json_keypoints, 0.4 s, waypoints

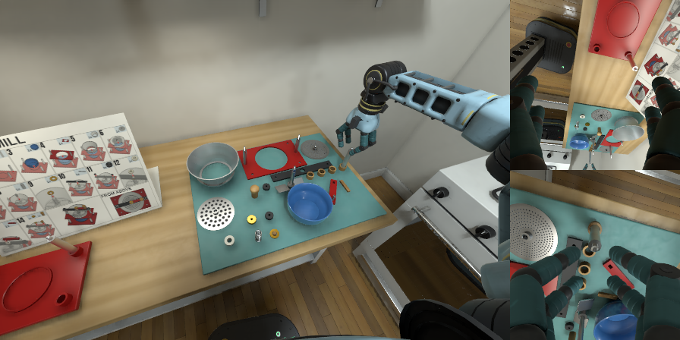R 554 -400 974, 0 0 -100, -92 -39 0, 28, tips 18 -22 131, 19 22 131, -19 21 131, -19 -22 131. L 248 473 1162, 8 -22 -97, 93 36 0, 112, tips 19 66 131, 19 -66 131, -19 -66 131, -19 66 131. Base. Camera 129 -12 1412, 64 -11 -76, -16 -99 0
{"right": {"points": [554.2, -400.4, 1093.9, 576.1, -390.7, 973.9, 531.9, -409.7, 974.0], "thumb": [18.4, -22.2, 131.5], "index": [18.6, 22.1, 131.3], "middle": [-18.6, 21.4, 131.3], "ring": [-18.6, -21.8, 131.0]}, "left": {"points": [237.3, 499.2, 1278.2, 308.8, 496.6, 1161.5, 186.2, 448.6, 1161.8], "thumb": [18.6, 66.1, 131.0], "index": [18.6, -66.1, 131.0], "middle": [-18.6, -66.1, 131.0], "ring": [-18.6, 66.1, 131.0]}, "base": [0.0, 0.0, 0.000]}

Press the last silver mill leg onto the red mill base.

{"right": {"points": [554.9, -400.6, 1060.3, 576.8, -391.1, 940.4, 533.2, -409.9, 940.3], "index": [18.6, 22.3, 131.3], "middle": [-18.6, 21.0, 131.0], "ring": [-18.6, -21.3, 130.9]}, "left": {"points": [237.4, 498.7, 1278.3, 309.0, 496.3, 1161.7, 186.4, 448.4, 1161.6]}, "base": [-0.1, -0.5, -0.001]}
